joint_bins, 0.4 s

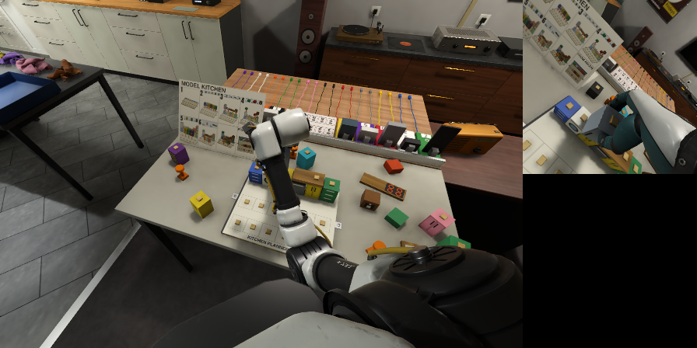R joints 21 3 111 -15 -99 23, 485 -301 192, 1 0 -100, 87 -50 0, 45, tips 15 18 124, 23 78 125, 6 78 125, -10 42 56, -22 42 51. Torso joints 443. Base. Head -24 50. Camera 56 -42 695, 58 -26 -77, -41 -91 -1

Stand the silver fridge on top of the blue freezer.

127 132 129 133 128 130 81 128 128 128 128 128 128 128 128 128 128 128 128 128 128 128 128 179 192 106 128 128
